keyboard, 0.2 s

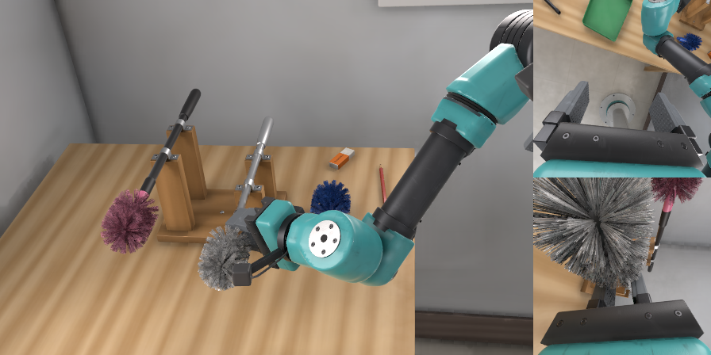R -100 654 780, -74 27 61, -30 -95 6, 25. L 259 431 559, -44 90 9, 6 -7 100, 94. Camera 1575, -6 59 81, 100 10 0

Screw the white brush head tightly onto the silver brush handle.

R> a1 r4 k2 l14
